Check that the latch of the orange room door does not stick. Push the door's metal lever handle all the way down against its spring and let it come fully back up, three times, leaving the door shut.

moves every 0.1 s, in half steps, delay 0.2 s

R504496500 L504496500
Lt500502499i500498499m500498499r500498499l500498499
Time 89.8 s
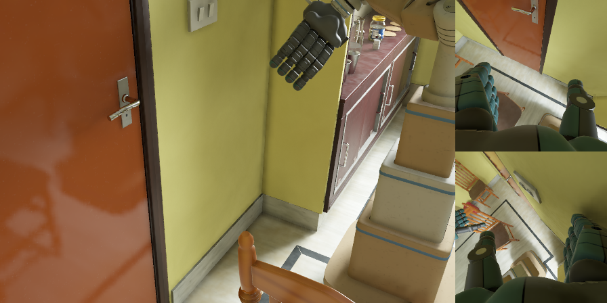C531 R534570675451575456469533589156t500404681i543593684m514593684r486593684l457593684e631570692 L541613551433574497504507600156t500597680i543407683m514407683r486407683l457407683e617564477

Lt500509494i500490495m500490495r500490495l500490495
Lt500517488i500483490m500483490r500483490l500483490
Lt500524483i500476485m500476485r500476485l500476485
Lt500521484i500480486m500480486r500480486l500480486
L503496499t500515488
hold
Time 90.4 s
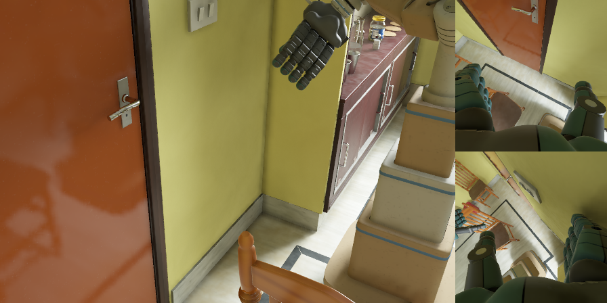C531 R534570675452575456469533589156t500404681i543593684m514593684r486593684l457593684e631570692 L541613551433574497504507600156t500612670i543387672m514387672r486387672l457387672e617564477

hold
L498496499
R505498498 L477498493491506500500
R508498497 L446502486479514501500
R510498494 L415502477471520499500
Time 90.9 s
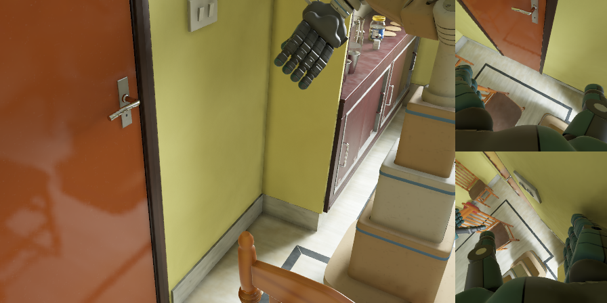C531 R535570675451575456470533589156t500404681i543593684m514593684r486593684l457593684e631570692 L540613551433574497505508600156t500623661i543380666m514380666r486380666l457380666e617564477

R512496490 L393500468465524498500
R513496487 L385492462463528497500
R516496486 L387486461463530497500
R517494484 L388478459464530495500
R519496485 L389476458465532494500
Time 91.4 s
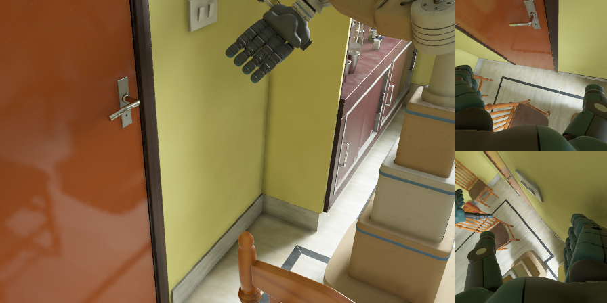C531 R536570672451575456470533590156t500404681i543593684m514593684r486593684l457593684e632572690 L513613543434574490526536589156t500623661i543380666m514380666r486380666l457380666e607566482

R518498487 L389472458465534494500
R516498486 L389468458466536492500
R513496487 L391466458469538491500
R513496488 L391466458469542491500
R513496493 L396470466470546494500
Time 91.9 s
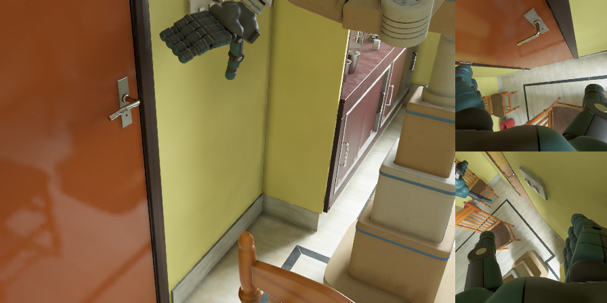C531 R540570668451575456470533590156t500404681i543593684m514593684r486593684l457593684e633575687 L482608531437577487556557560156t500623661i543380666m514380666r486380666l457380666e593565490

R511496496 L402474473474548494500
R507496499 L416480480478546495500
L431486490480540499500
L454492497486530502500
L472496502490522502500
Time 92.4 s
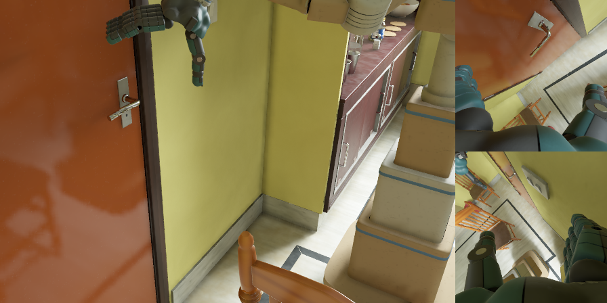C531 R541570666451575456470533590156t500404681i543593684m514593684r486593684l457593684e633577686 L455603523441580495579559516156t500623661i543380666m514380666r486380666l457380666e577563506

L490496502
L502494501498502504500
hold
hold
L504496500
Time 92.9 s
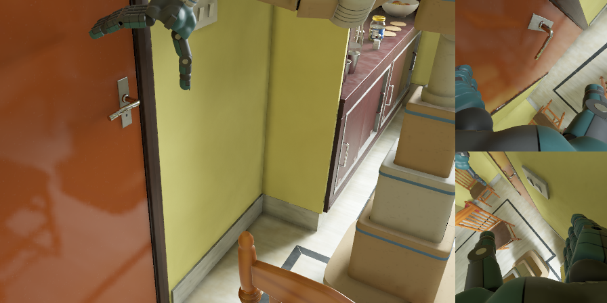C531 R541570666451575456470533589156t500404681i543593684m514593684r486593684l457593684e633577686 L449603523440580499580560502156t500623661i543380666m514380666r486380666l457380666e571561513

hold
hold
R508494502
L506494501
hold
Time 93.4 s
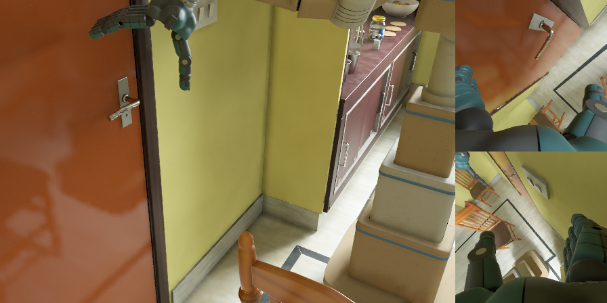C531 R541570666452575456470533589156t500404681i543593684m514593684r486593684l457593684e633577686 L449603523440580499580560502156t500623661i543380666m514380666r486380666l457380666e572561513

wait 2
R503498499 L504496500
R504506500e494502499 L504504500e487508521
R504516500e494514499 L504514500e487520521
R504528502e494524499 L506526501e488532519
R504536502e494532499 L504534500e488538519
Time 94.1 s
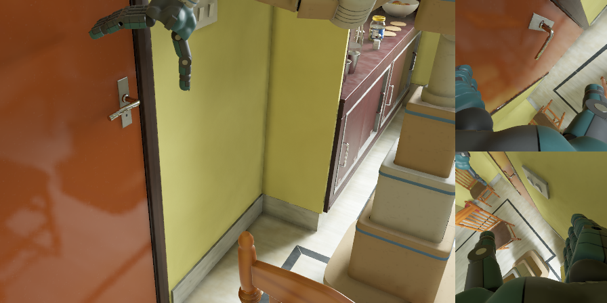C531 R541570666451575456469533589156t500404681i543593684m514593684r486593684l457593684e633577686 L449603523440580499580560502156t500623661i543380666m514380666r486380666l457380666e571562513

R504546502e497540496 L505544498e490544520
R504548500e497540496 L506546501e490546520
R504540500e495536497 L506538501e488542519
R506536501e494534499 L504534500e488540519
R506536501e494534499 L505534498e488540519
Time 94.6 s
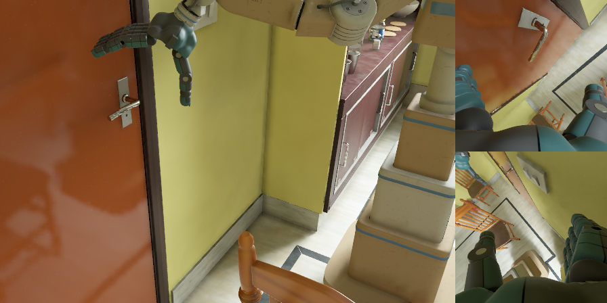C531 R541582666452575456470533589156t500404681i543593684m514593684r486593684l457593684e633588686 L449615523440580499580560502156t500623661i543380666m514380666r486380666l457380666e572573513

R504538500e494534499 L507536499e488542519
R504540502e494536499 L506538501e488544519
R504542502e494536499 L504540500e488544519
R504538502e494534499 L504536500e488540519
R504538500e495534497 L504534500e489540517
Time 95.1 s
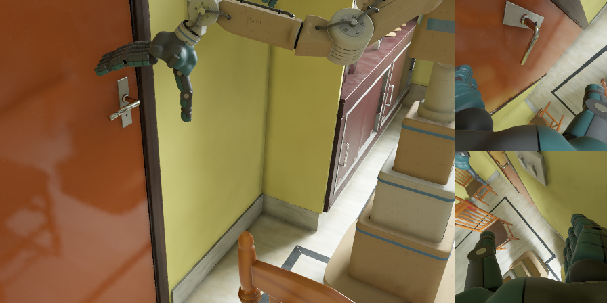C531 R542593666451575456470533589156t500404681i543593684m514593684r486593684l457593684e633600686 L449626523440580499580560502156t500623661i543380666m514380666r486380666l457380666e572584513

R504534500e494532499 L504532500e489540517
R504534500e494532499 L506534501e489540517
R504534500e494532499 L506532501e489540517
R504538500e494534499 L504536500e489540517
R504538502e494536499 L504536500e489542517
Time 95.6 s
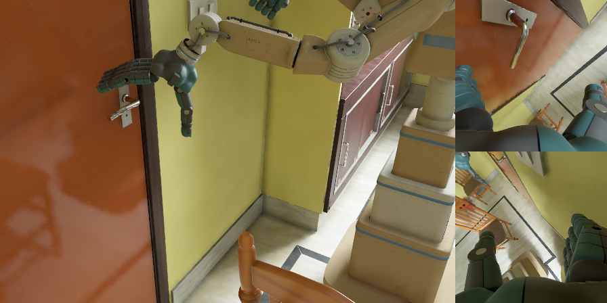C531 R542604667451575456470533589156t500404681i543593684m514593684r486593684l457593684e633611686 L449637523440580499580560502156t500623661i543380666m514380666r486380666l457380666e571595513

R502538501e494536499 L504536500e489542517
R503536499e493534501 L504534500e490540515
R504532500e493532501 L504530500e488540514
R504524500e489528504 L506524501e488536514
R504514502e492516503 L506512501e488524514
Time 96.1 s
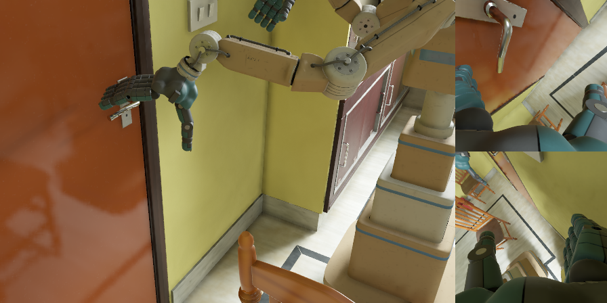C531 R541615666452575456470533589156t500404681i543593684m514593684r486593684l457593684e633622686 L449648523440580499580560502156t500623661i543380666m514380666r486380666l457380666e571606513

Re493504501 Le489510517
hold
hold
hold
hold
